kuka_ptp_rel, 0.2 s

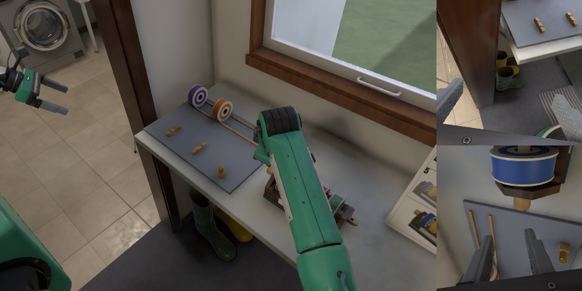R joints 70 45 -62 101 -109 78 131, 674 -200 136, 37 28 -89, -91 -9 -41, 38. L joints -17 54 41 138 -99 81 -4, 428 397 185, 63 -36 -68, -50 -87 0, 110. Torso joints 646. Camera 168 -473 741, 52 47 -71, 64 -76 -3

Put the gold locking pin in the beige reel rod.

R: PTP_REL {A1 0.38, A2 0.13, A3 -0.74, A4 1.68, A5 -1.07, A6 -0.51, A7 -5.92}
R: GRIP(32.5)
